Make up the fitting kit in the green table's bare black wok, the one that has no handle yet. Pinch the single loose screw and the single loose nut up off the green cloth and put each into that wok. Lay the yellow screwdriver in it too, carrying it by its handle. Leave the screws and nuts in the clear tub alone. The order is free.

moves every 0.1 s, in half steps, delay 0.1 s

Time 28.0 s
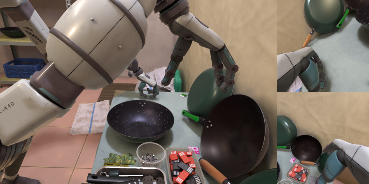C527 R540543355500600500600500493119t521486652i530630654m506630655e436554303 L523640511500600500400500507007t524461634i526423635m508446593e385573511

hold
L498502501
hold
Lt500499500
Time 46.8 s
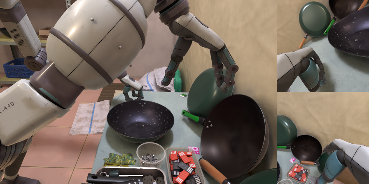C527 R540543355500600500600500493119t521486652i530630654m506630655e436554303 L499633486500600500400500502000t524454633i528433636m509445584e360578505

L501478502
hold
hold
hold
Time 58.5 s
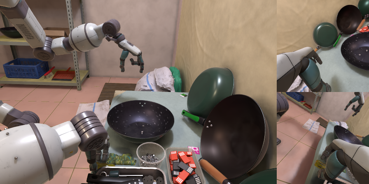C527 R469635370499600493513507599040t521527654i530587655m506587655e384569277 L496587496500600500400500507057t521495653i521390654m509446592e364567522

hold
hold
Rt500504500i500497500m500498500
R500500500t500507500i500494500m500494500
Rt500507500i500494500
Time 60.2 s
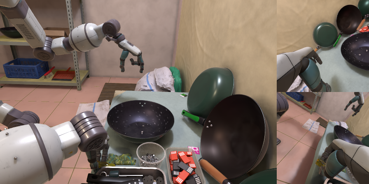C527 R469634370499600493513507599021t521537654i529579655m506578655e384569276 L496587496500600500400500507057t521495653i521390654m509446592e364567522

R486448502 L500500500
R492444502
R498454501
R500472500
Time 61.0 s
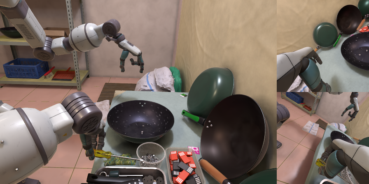C527 R466620371499600493513507599021t521537654i529579655m506578655e384566273 L496587496500600500400500507057t521495653i521390654m509446592e364567522

R509478518499500498500
R519460536499500496500
R528446552498500494500
R536440567500500494500
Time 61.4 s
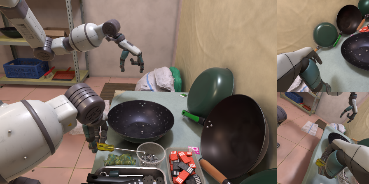C527 R469614376501600493513507599021t521537654i529579655m506578655e388567275 L496587496500600500400500507057t521495653i521390654m509446592e364567522

R541442576500500494500
R543452583500500494500
R547466588498500492500
R549486590500500492500
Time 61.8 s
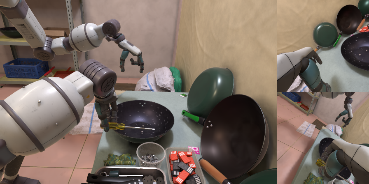C527 R478603393505600492514507599021t521537654i529579655m506578655e401569287 L496587496500600500400500507057t521495653i521390654m509446592e365567522

R549506590500500494500
R546528587500500492500
R542548581500500492500
R538566572500500492500
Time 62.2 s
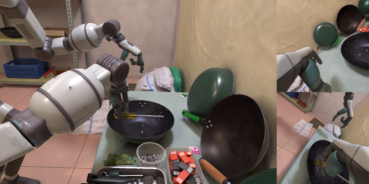C527 R489606412510599491514507599021t521537654i529579655m506578655e412572304 L496587496500600500400500507057t521495653i521390655m509446592e365567522

R533578563500500492500
R526580555500500492500
R521574544500500494500
R515562529
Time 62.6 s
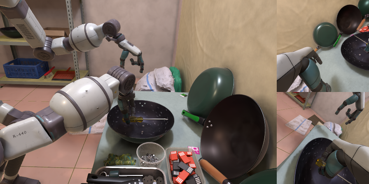C527 R496622425514599490514508599021t521537654i529579655m506578655e415574318 L496587496500600500400500507057t521495653i521390654m509446592e365567522

R508550514501498496500
R504540505
R501530502501500498500
R498516501
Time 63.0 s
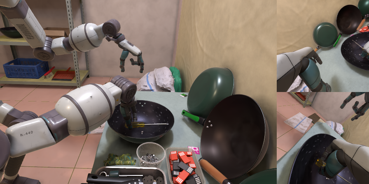C527 R498631428516598490514508599021t521537654i529579655m506578655e415576323 L496587496500600500400500507057t521495653i521390654m509446592e364567522

hold
hold
hold
R500502500t501517496i500489497m500494498
Rt500506499i500496499m500498499
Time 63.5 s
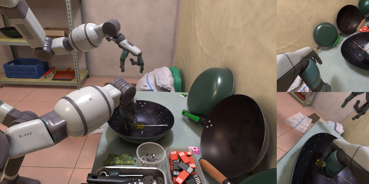C527 R497633428516598491514507599021t521537654i529579655m506578655e414576323 L496587496500600500400500507057t521495653i521390654m509446592e364567522

R500502500t500499500i500501500m500501500
hold
Ri500501500m500501500
R500498500i500499500m500499500
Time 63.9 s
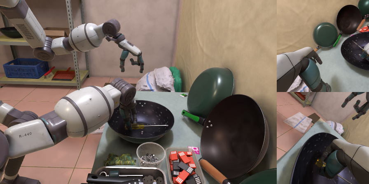C527 R497633428516598491514507599025t521534654i530580655m506580655e414576323 L496587496500600500400500507057t521495653i521390654m509446592e364567522

R500488500t500499500i500501500m500501500
R502472499t500495499i500505499m500505499
R502446499t500492499i500509499m500509499
R499422498t500491499i500510499m500510499
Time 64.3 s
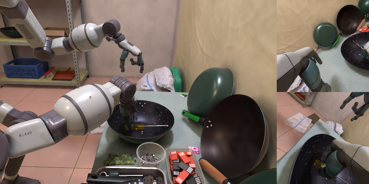C527 R498629428517598491514507599031t521532653i530583655m506583655e414576323 L496587496500600500400500507057t521495653i521390654m509446592e364567522

R495408491t500491500i500509500m500510500
R492402481t500490500i500509500m500510500
R490404465t500489500i500510500m500510500
R484410451t500489500i500511500m500510500
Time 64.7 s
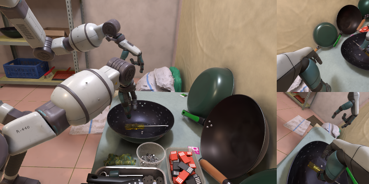C527 R496609425517598491514507599055t521520653i530595655m506596654e417573319 L496587496500600500400500507057t521495653i521390654m509446592e364567522

R477424436t500489500i500511500m500511500
R472434427t500489500i500511500m500511500
R473444422t500489500i500511500m500511500
R475456428t500489500i500511500m500511500
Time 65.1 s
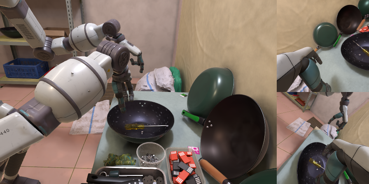C527 R491593412517598491514507599083t521507653i530610655m506609654e417570307 L496587496500600500400500507057t521495653i521390654m509446592e364567522

R482470447t500489500i500510500m500511500
R488482466t501490500i500510500m500511500
R496492485t501489499i500509500m500511500
Ri500507499m500509500
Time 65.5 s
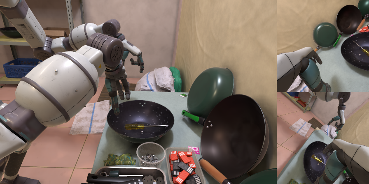C527 R488587401517598491514507599114t521491653i530626655m506625655e414567296 L496587496500600500400500507057t521495653i521390655m509446592e364567522

R500502500i500504499m500505500
hold
hold
hold
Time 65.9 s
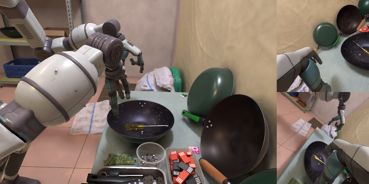C527 R488587401517598491514507599119t522487652i530630654m506630655e414567296 L496587496500600500400500507057t521495653i521390655m509446592e365567522

hold
hold
hold
hold
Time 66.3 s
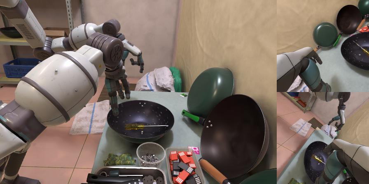C527 R488587401516598491514507599119t522487652i530630654m506630655e414567296 L496587496500600500400500507057t521495653i521390654m509446592e365567522

hold
hold
hold
hold
